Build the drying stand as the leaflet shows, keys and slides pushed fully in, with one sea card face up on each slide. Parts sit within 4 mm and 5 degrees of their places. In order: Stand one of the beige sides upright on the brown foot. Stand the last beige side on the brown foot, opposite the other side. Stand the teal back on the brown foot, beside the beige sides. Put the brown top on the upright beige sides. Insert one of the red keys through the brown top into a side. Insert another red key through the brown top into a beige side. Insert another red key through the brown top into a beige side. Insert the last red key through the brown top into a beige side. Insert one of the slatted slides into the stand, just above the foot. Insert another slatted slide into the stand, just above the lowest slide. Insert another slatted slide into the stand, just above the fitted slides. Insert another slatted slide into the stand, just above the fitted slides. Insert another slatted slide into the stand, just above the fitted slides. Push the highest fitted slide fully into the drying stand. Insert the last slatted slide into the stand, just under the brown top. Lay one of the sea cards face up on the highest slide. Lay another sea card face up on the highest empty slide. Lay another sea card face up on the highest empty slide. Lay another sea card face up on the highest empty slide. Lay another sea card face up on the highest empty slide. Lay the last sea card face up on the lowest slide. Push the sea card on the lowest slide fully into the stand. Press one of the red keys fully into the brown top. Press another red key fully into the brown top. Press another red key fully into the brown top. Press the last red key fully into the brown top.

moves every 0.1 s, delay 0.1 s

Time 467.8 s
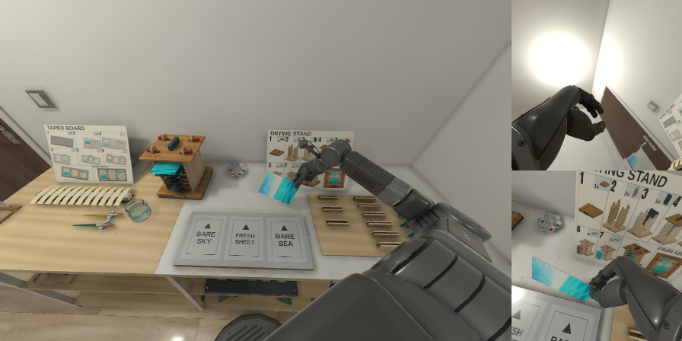C542 R543631373456586474512534593000t515539624i524550626m505552624r490543556l478542551e612593301 L332621262436500577488599490013t515467624i524439626m506439625r490460566l478461560e426633189 E471542

hold
hold
hold
hold
hold
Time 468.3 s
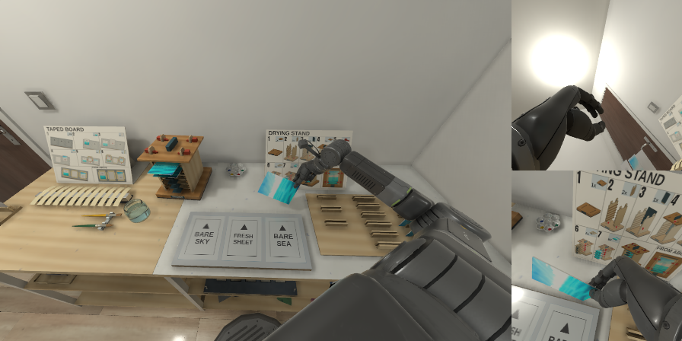C542 R542632373456586474512534593000t515539624i524550626m505552624r490543556l478542551e609593301 L331620262436500577488599490013t515467624i524439626m506439625r490460566l478461560e423633188 E471542

Rt502513495
hold
hold
hold
hold
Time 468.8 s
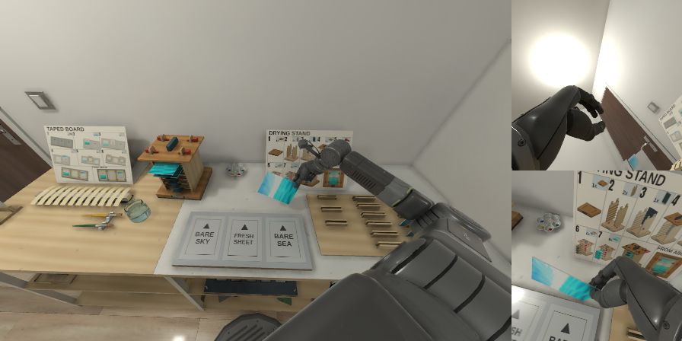C542 R542632373456586474512534593000t515539624i524550626m505552624r490543556l478542551e609593301 L330619262436500577488599490013t515467624i524439626m506439625r490460566l478461560e423633188 E471542

hold
hold
R491500498498502501500
R481500495496504503500
R469500492493507505500
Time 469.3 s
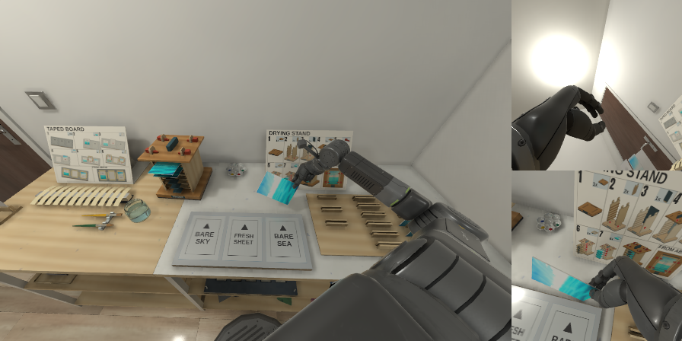C542 R539632372454585473514536592000t515539624i524550626m505552624r490543556l478542551e608593301 L330619262436500577488599490013t515467624i524439626m506439625r490460566l478461560e423633188 E471542

R460501489491509507500
R452502487489511508500
R448502485488512508500
R447501485487513509500
R447501485487513509500
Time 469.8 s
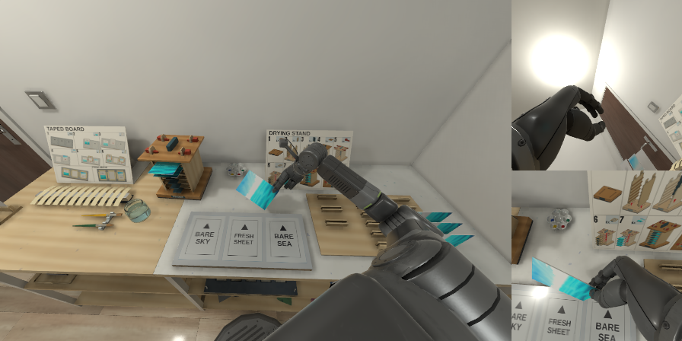C542 R514632365437571469525556579000t515539624i524550626m505552624r490543556l478542551e594606308 L331620262436500577488599490013t515467624i524439626m506439625r490460566l478461560e424633188 E471542

R447502484488512509500
R447502484488512509500
R448501484488512509500
R448501484488513509500
R449502484488513509500
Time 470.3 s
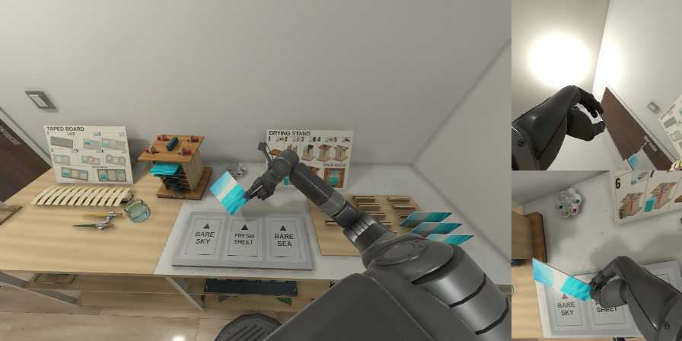C542 R487633356421553471530576558000t515539624i524550626m505552624r490543556l478542551e575617310 L331620262436500577488599490013t515467624i524439626m506439625r490460566l478461560e424633188 E471542

R449502483487512509500
R449501484487512509500
R449501484488513509500
R449502484488513509500t501513496
R449501483488513509500
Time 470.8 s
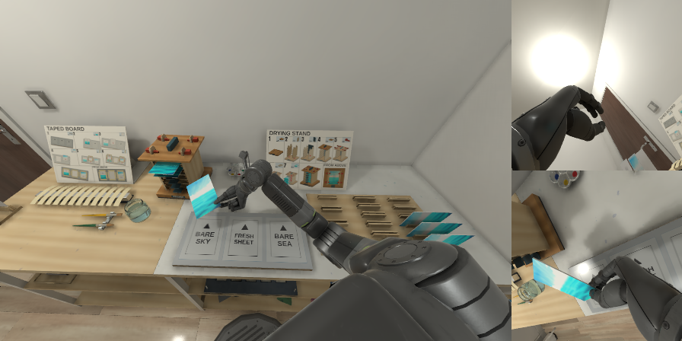C542 R459633348408534481527591533000t515539624i524550626m505552624r490543556l478542551e554626305 L331620262436500577488599490013t515467624i524439626m506439625r490460566l478461560e424633188 E471542

R450501483488512509500
R450501483488512509500e467505489
R451501484488513509500e472502493
R452500484488513509500e469502489
R452501484488512509500e464504483
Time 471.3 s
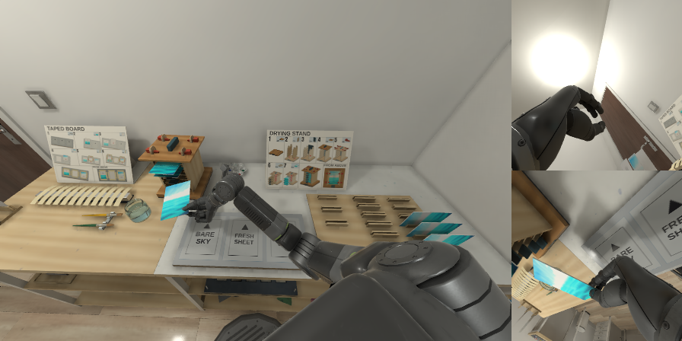C542 R436633341402518495518598509000t515539624i524550626m505552624r490543556l478542551e540628301 L331620262436500577488599490013t515467624i524439626m506439625r490460566l478461560e424633189 E471542

R454500484489512508500e464502481
R462499487491510506500e473499488
R472498492493508505500e484496497
R484499501495505504500e491495503
R492500509497503502500
